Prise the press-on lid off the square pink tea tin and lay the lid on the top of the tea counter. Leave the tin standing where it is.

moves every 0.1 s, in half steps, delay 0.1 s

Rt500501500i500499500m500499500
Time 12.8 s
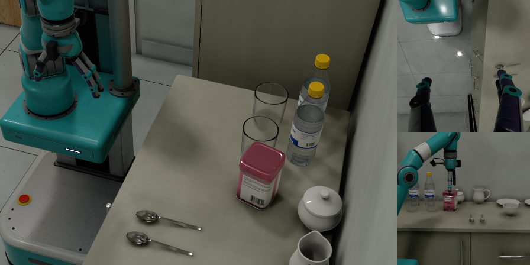C545 R444689467500600500596500473106t500437622i510562623m490562623e423671517

R512502499502508496500t500509500i500495500m500495500
R528504497504522491500t500505500
R545508494505530485500t500504500i500496500m500496500
R556510493506534483500t500503500i500496500m500496500
R563510492506534483500t500503500i500496500m500496500
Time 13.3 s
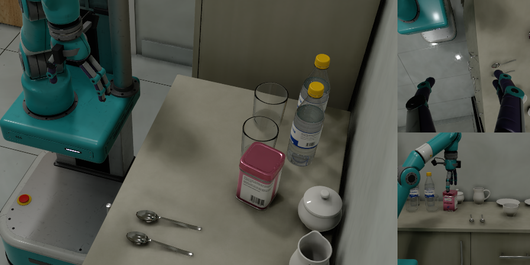C545 R452691467509600502589493456099t500443623i510556624m490556624e425673514

R563510492506534483500
R563510492506534483500t500502500
R563510492506534483500t500511502i500491502m500491502
R563510492507534481500t500502500i500498500m500498500
R563510492507534481500t500510501i500491501m500491501
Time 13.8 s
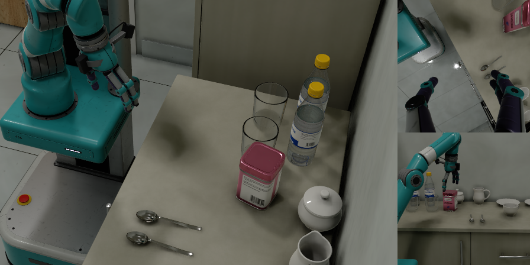C545 R469694465524597503571485431084t500451624i510549625m490549625e429676511

R562510494506534483500t500499499i500500499m500500499
R563512492506534483500t500495499i500504499m500504499
R563512492504534482500
R563512492504534482500t500495499
R562512494506534483500
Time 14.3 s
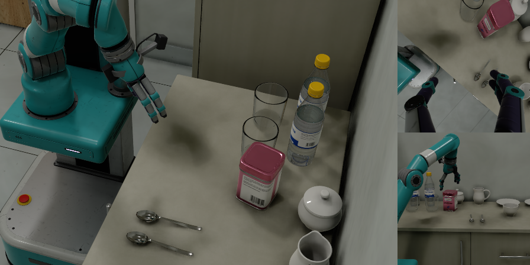C545 R485697463538593498544480412091t500447623i510552624m490552624e433676512

R562512494506534483500
R563514492504534482500
R563514492504534482500
R562514494506534483500
R562516494506534483500
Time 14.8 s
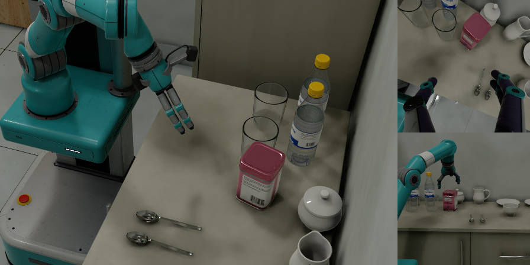C545 R501701461549587490513482403092t500447622i510552623m490552623e436677514

R562518494504534482500
R561518493504534482500
R561518493506534483500
R562520494506534483500
R562520494504536482500
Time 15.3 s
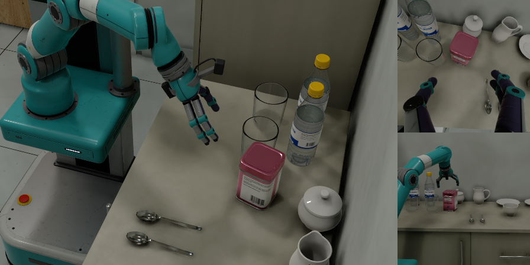C545 R518705459556580479481487403092t500447622i510552623m490552623e441678516

R562520495503534484500
R555520495505534485500
R549520494506534483500
R537516497505530485500
R525512498503524488500
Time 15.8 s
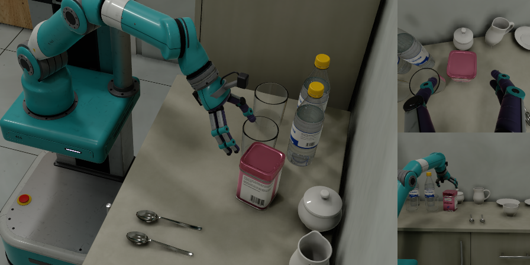C545 R531710458559573466453497412092t500447622i510552623m490552623e447681518

R516506499502518492500
R507504499501512494500
R504502500
hold
hold
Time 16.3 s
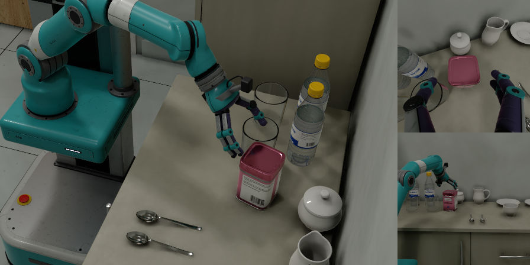C545 R533711458559571461445500417092t500447622i510552623m490552623e448681519

hold
R512526492500504500500t500502500
R525554485500506500500t500507501i500497501m500497501
R527570484500506500500t500502500i500498500m500498500
R519564487t500506501i500496501m500496501
R512548492t500512501i500491501m500491501
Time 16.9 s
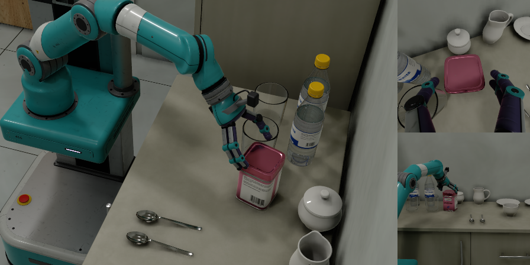C545 R538722455557571459442500419086t500450623i510550624m490550624e452686517

R508532497t500500499i500499499m500499499
R503516499t500495499i500498499m500498499
R500508500i500504499m500499499
Rm500497500
Ri500503500m500496500
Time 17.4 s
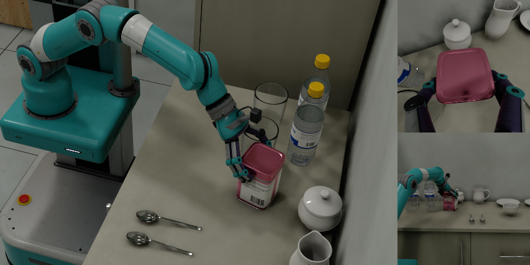C545 R539728454557571459442500419084t500449622i510549623m490546623e453687516

Rm500496500
Rm500501500
Rt500514500i500491501m500493500
Rt500526499i500482501m500484500
Rt500533496i500476500m500477498
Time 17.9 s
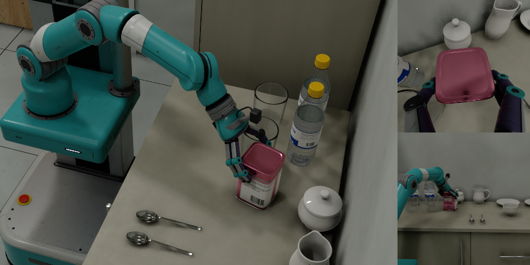C545 R539728454557571459442500419072t500457623i510545624m490542623e453687516

Rt500526497m500478499
R500500500495500496500t500526496i500479499m500475497
R498500499491500491500
R497500501490500489500
R497500501489498490500
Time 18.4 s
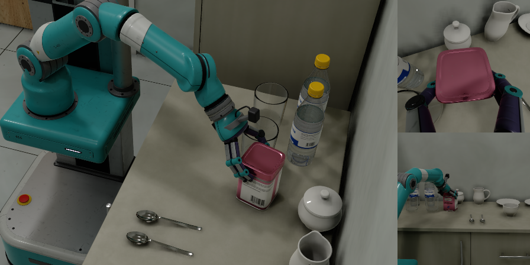C545 R539728454561566456442499419068t500460622i510542624m490542623e452684518

hold
R500498500497500497500
hold
hold
hold
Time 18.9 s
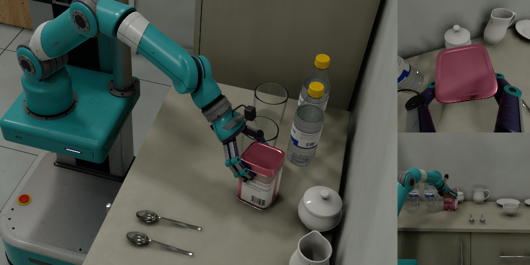C545 R539728454563563454442498418068t500460622i510542624m490542623e451683519

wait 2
Rt500522497i500485499m500478498
Rt500509500i500494500m500491500
Rt500499500i500501500m500501500
Rt500498500i500502500m500502500
Rt500497500i500503500m500503500
Rt500497500i500504500m500504500
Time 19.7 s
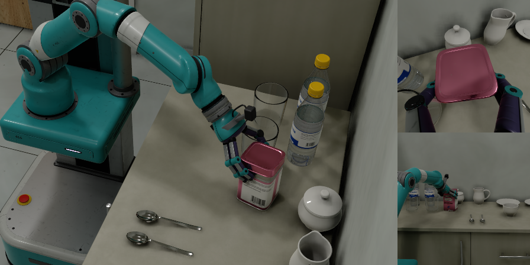C545 R539728454563563454442498418073t500457622i510544624m490544623e451683519

Rt500492500i500506500m500505500
Rt500494500m500503500
Ri500504499m500502500
Ri500500499
Rt500499500
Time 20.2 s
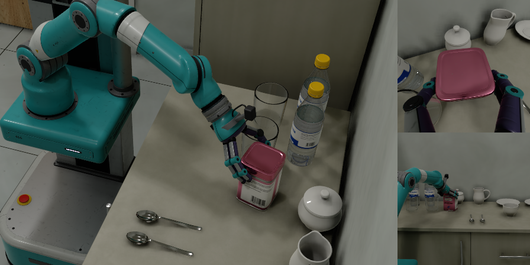C545 R539728454563563454442498418085t500451622i510550623m490549623e451683519

R497486497507494508500
R498468495516486514500t500503500i500498500m500498500
R499468497516484512500t500505500i500495500m500496500
R500482500i500495500m500496500
Ri500495500m500496500
Rt500500501i500498500m500499500
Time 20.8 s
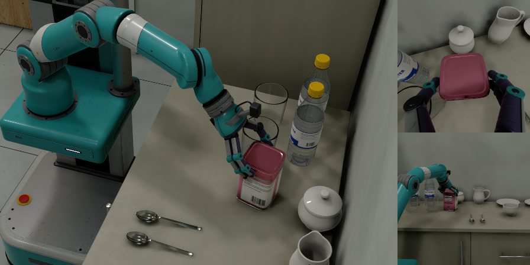C545 R539723454561571465449501414079t500453622i510546623m490547623e452687515

Rt500506501i500494501m500495501
Rt500513501i500490501m500491501
R500490500t500515500i500489501m500489501
R500480500t500516499i500488500m500488500
R498466499
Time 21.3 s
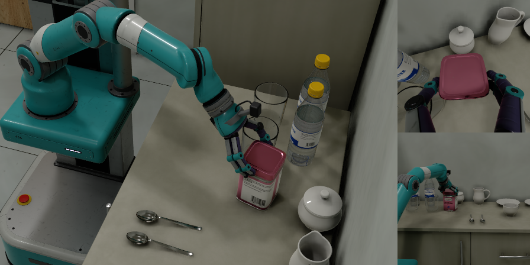C545 R539721454561571465449501414077t500454623i510545623m490545624e453687514

R497458501
R500466500t500515500
R500484500
hold
hold
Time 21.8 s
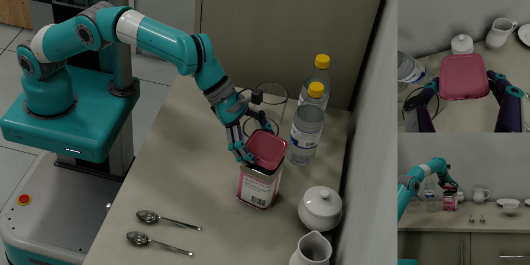C545 R539715454561571465449501414077t500454622i510545623m490545623e453688514

R475494506496500500500
R449490516493500501500
R420486525493500501500
R408494528493500501500
R406516527493500501500
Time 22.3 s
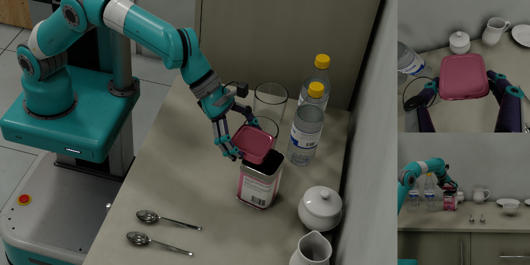C545 R527713457561569462449497414077t500454622i510544623m490545623e440674523

R418544524493500501500
R449576514495500502500
R477598507495500502500
R494608504
R499604502
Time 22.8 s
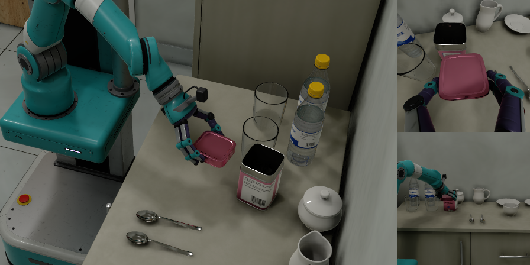C545 R513729461561566457449492414077t500454622i510544623m490545623e433670527

R498586499500500500500
R498566499
R497542501
R498524499
R498512499
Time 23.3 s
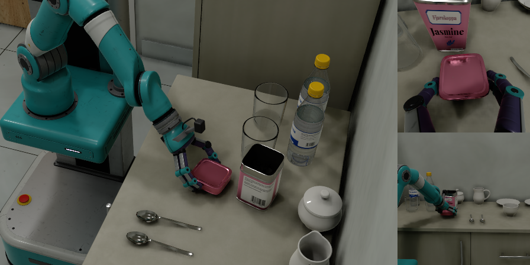C545 R513746461561567457449492414077t500454622i510544623m490545623e437673523

R500504500
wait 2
Rt500511500i500491500m500492500
Rt500504500i500497500m500497500
Rt500499500i500501500m500501500
Rt500498500i500502500m500502500
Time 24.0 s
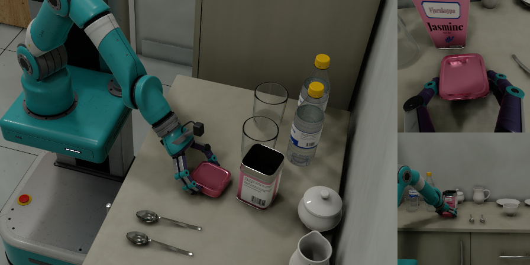C545 R513747461561566457449492414078t500453622i510546623m490546623e438673523

Rt500496500i500503500m500503500
Rt500495500i500504500m500504500
Rt500494500i500504500m500504500
Rm500502500
Rt500496500i500501500
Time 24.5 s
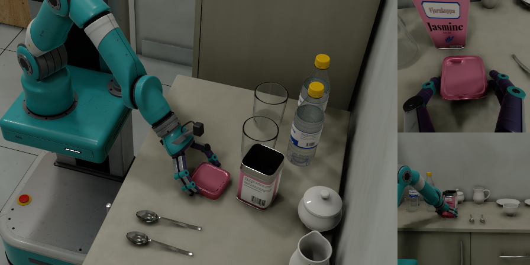C545 R513747461561566457449492414088t500448622i510551623m490551623e437673523

hold
R502498501t500494499i500503500m500503500
R502480501t500493499i500504500m500504500
R502460501t500493499
R501440503t500499500
R500414500t500502501
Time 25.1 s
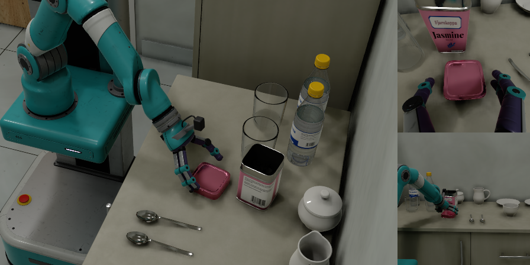C545 R513740462562566458449492414099t500441622i510554623m490554623e435671525

R497392501
R489382504
R481388513t500501500
R459406532
R449432543
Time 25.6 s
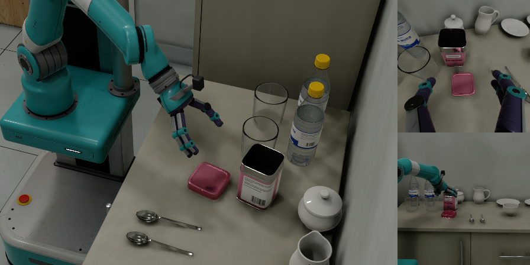C545 R509713465561566457449492414096t500444622i510554623m490554623e426666533

R463464532
hold
hold
hold
hold
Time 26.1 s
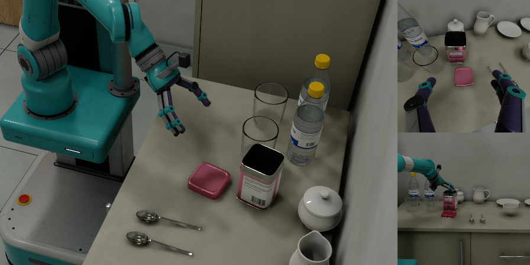C545 R504709469561566457449492414096t500445622i510554623m490554623e421664537

hold
hold
hold
hold
hold
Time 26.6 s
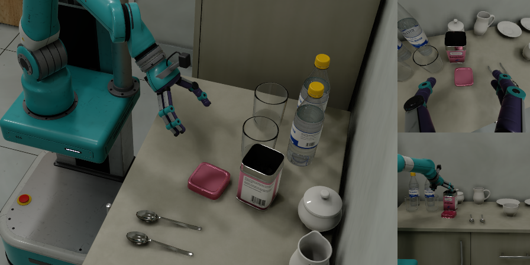C545 R504709469561566457449492414096t500445622i510554623m490554623e422664537

hold
hold
hold
hold
hold
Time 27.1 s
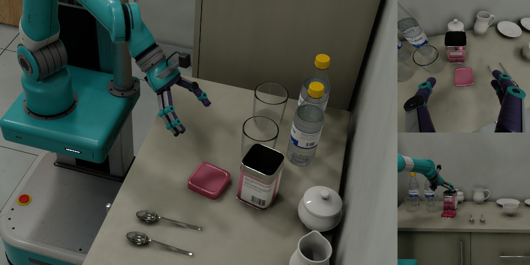C545 R504709469561566457449492414096t500445622i510554623m490554623e422664537

done
